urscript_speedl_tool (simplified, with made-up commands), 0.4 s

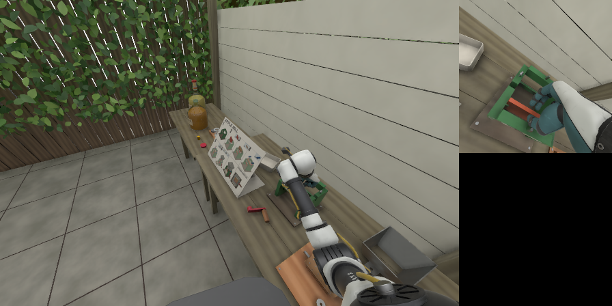R 328 599 464, -13 99 -4, 88 14 45, 17, tips 16 31 123, 24 64 125, 6 63 125, -10 40 63, -21 39 58. Base. Head -15 40. Camera 1511, 0 65 76, 100 0 0

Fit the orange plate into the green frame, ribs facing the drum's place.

speedl(in_tool([0.001, -0.003, -0.077, 0.00, 0.00, 0.00]), a=5)
rq_move(188)
set_thumb([-0.001, 0.000, 0.001])
set_index([0.000, 0.000, 0.000])
set_middle([0.000, 0.000, 0.000])
set_ring([0.000, 0.000, 0.006])
set_little([-0.001, 0.000, 0.003])
set_base([-0.001, 0.001, 0.000])
set_head([0.00, 0.00])
